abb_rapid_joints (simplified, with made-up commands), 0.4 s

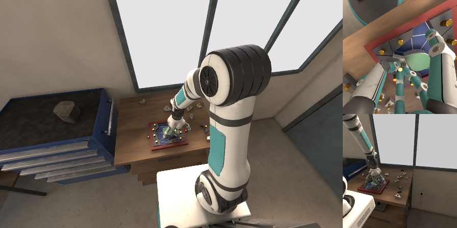R joints -11 18 131 4 31 -5, 440 81 76, 0 3 -100, 98 21 0, 7, tips 0 -10 146, 89 -29 145, 6 10 147, -7 9 146, -89 -29 145. Torso joints 725. Base. Camera 16 175 804, 61 -10 -79, -16 -99 0
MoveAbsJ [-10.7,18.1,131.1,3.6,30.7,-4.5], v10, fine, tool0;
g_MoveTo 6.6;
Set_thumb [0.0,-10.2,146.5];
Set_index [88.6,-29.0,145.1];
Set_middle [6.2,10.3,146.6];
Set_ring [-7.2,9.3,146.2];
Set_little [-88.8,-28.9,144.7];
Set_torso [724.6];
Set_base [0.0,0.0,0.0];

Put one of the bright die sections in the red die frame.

MoveAbsJ [-10.8,19.4,131.2,3.8,29.3,-4.6], v30, fine, tool0;
g_MoveTo 0.0;
Set_thumb [-0.5,4.6,137.5];
Set_index [89.1,-29.2,145.0];
Set_middle [-2.8,-2.8,136.8];
Set_ring [0.7,1.0,140.1];
Set_little [-89.6,-29.2,144.5];
Set_base [0.0,0.1,0.0];
